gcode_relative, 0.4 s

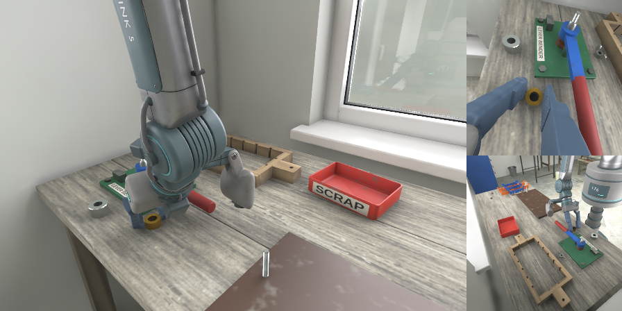R 578 27 20, 36 53 -77, 82 -57 -1, 31. Camera 226 -277 333, 84 36 -42, 38 -92 -3

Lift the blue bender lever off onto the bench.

G91 G1 X1.3 Y-0.7 Z2.4 A0.0 B0.0 C0.0 S42.5
